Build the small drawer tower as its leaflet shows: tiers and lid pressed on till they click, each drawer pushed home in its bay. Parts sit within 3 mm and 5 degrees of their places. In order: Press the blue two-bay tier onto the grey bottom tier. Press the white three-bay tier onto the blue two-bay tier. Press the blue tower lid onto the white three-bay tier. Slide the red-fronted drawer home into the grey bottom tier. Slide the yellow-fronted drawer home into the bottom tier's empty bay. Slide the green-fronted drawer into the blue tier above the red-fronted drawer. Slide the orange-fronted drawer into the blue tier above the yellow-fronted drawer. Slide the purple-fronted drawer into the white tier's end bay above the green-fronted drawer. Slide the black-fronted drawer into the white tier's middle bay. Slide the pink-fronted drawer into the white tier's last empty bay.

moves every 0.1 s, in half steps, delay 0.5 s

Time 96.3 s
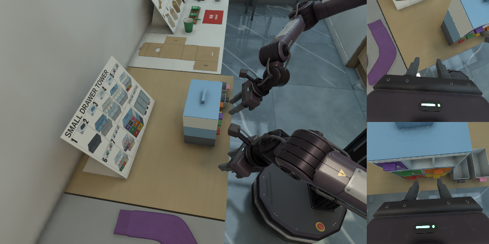C552 R544670403444582510518500598048e619605472 L526650329461587531562500578044e608593256

R505518528
R505508511
hold
hold
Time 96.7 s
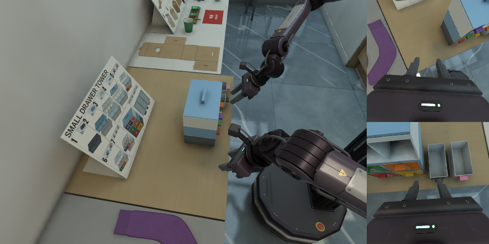C552 R548680425444582510518500598048e628596485 L526650329461587531562500578044e608593256

hold
hold
hold
R499500498
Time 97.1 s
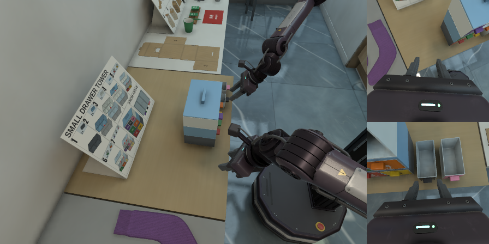C552 R549684431444582510518500598048e630596486 L526650329461587531562500578044e608593256

hold
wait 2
R500514500
R496530501
R494538502
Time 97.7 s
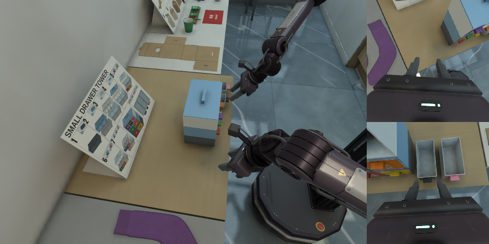C552 R549684430444582510518500598048e629596486 L526650329461587531562500578044e608593256

R494538502500500500460
R494526502500500500460
R498516501498500501460
R500508500
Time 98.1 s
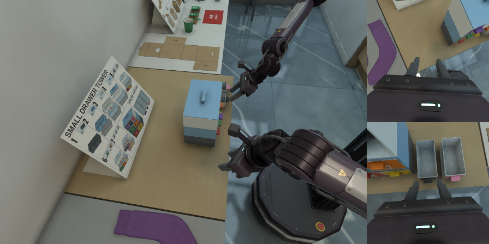C552 R548686430444582510518500598048e628597484 L526650329461587531562500578044e608593256

hold
R502498501501500502460
hold
R502498501500500500500
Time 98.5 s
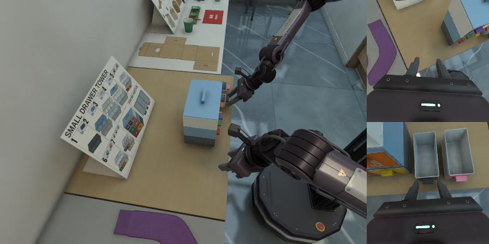C552 R546693431444582510518500598048e627599482 L526650329461587531562500578044e608593256

hold
hold
hold
R516490500
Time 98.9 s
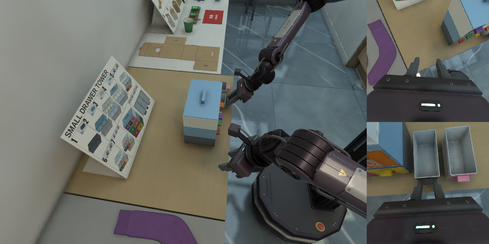C552 R546694431443582510518500598027e627599482 L526650329461587531562500578044e608593256

R537480498
R565468497
R591460492
R603456482501498502500
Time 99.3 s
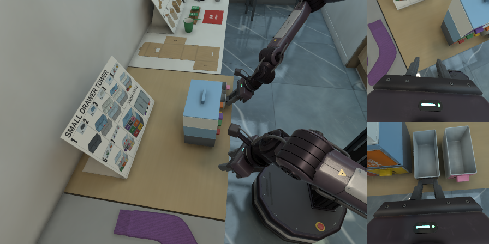C552 R546694431444582510518500598027e627599482 L526650329461587531562500578044e608593256

R600452471
R587448453501496502500
R572446437501496504500
R544446419502494506500
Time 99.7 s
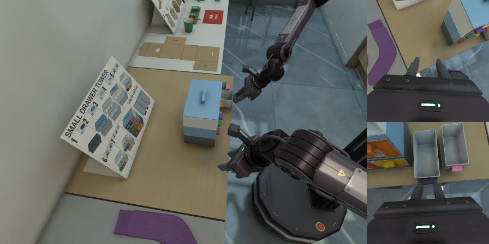C552 R560688430444582510518500598027e634596488 L526650329461587531562500578044e608593256

R513448405502492506500
R486456402502492506500
R466464408500494506500
R458470429500494506500
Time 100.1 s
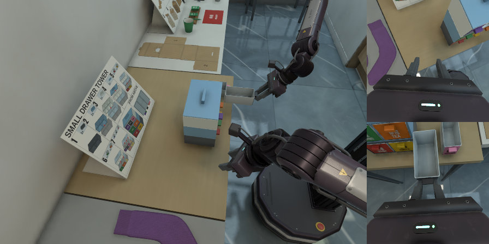C552 R579676420442581509515501599027e637592491 L527650329461586531562500578044e608594256

R456476452500494506500
R465486477
R478494494
R490498503
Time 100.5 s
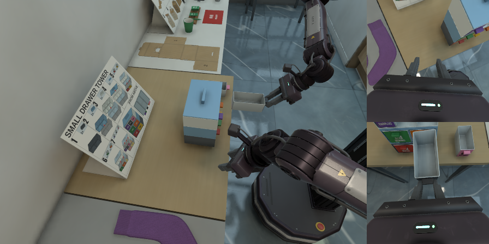C552 R577667399438578506510500600027e629602481 L526651328461587531562500578044e608594256

hold
R501498502
hold
hold
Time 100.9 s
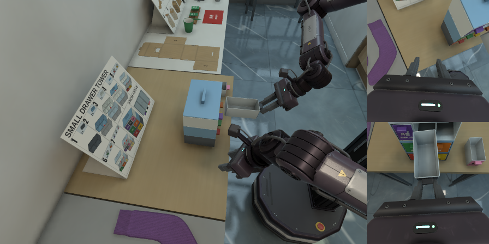C552 R569663392436577505507500600027e629609475 L526650328461587531562500578044e608594256

hold
hold
hold
hold
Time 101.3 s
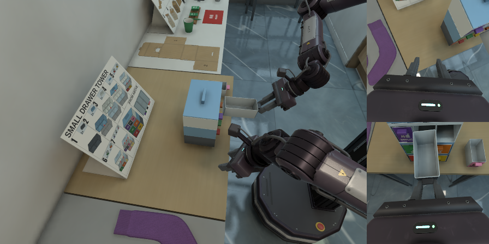C552 R568663392436577504507500600027e629609475 L526650328461586531562500578044e608594256

hold
R494498502
R486498502502498501500
R486500502
R488500501
R495504504
R500506506
R497504511
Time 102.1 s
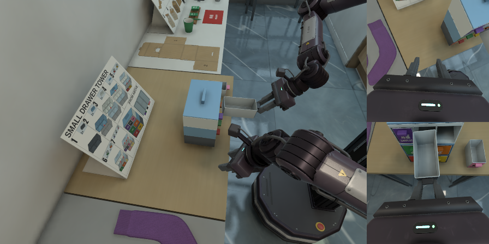C552 R566663392436577505507499600027e629610475 L526650328461587531562500578044e608594256

R493500512
R485494504499504496500
R477492498498508494500
R485496500
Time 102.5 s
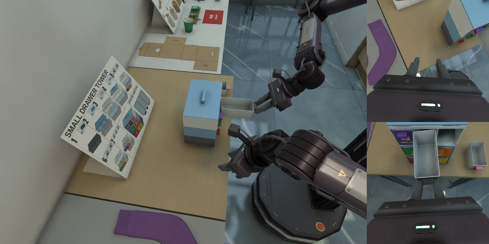C552 R564664393436576505506499600027e629610475 L526650328461586531562500578044e608594256

R495498504500504500500
hold
hold
R481492497501508496500
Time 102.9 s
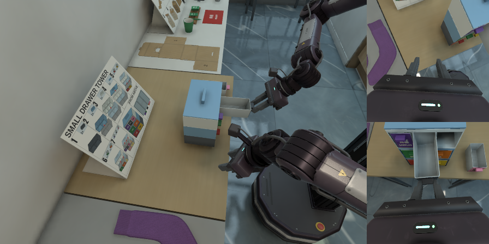C552 R560663393437578505508500600027e633615472 L526650328461586531562500578044e608594256

R457486493500512492500
R441490497500512492500
R437492503498508494500
R438496507
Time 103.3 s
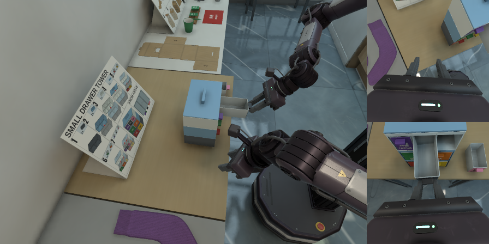C552 R559663393438578506509500600027e633616471 L526651328461587531562500578044e608594256

R442498510500500500500
R449498510
R455498508e483502476
R469498507
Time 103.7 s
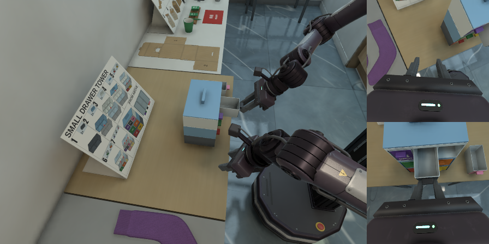C552 R547661392443582510517499598027e635625457 L526650328461587531562500578044e608594256

R482500503500500500517
hold
R500500500
hold
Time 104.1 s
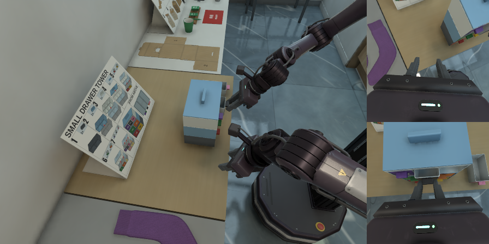C552 R535661394444582510518499598027e630626451 L526650329461587531562500578044e608594256

hold
hold
hold
hold
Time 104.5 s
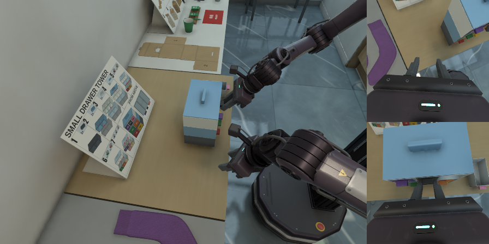C552 R533661395444582510518499598035e630626449 L526650329461586531562500578044e608594256

hold
hold
hold
hold
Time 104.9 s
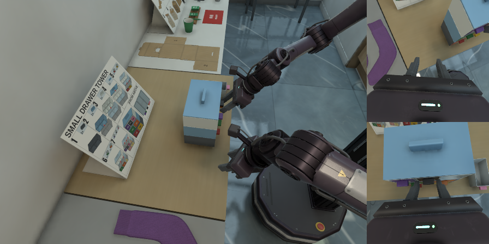C552 R532661395444582511518499598044e629626450 L526650328461586531562500578044e608594256

R503498503
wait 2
R502498501
hold
R504498501
R516494500
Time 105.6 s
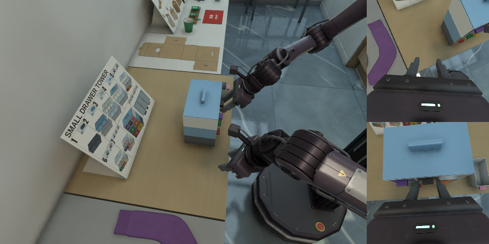C552 R532661395444582511518499598044e630626450 L526650328461587531562500578044e608594256

R531492500501500502504
R534498511
R533508530
R535520561
R538532587
R538536602
R535536605
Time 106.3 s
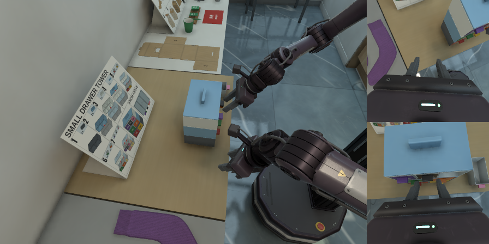C552 R537660395443582511517499598044e632626453 L526650328461586531562500578044e608594256

R523536608e566488538
R515536608e556486530
R514538606
R517540599
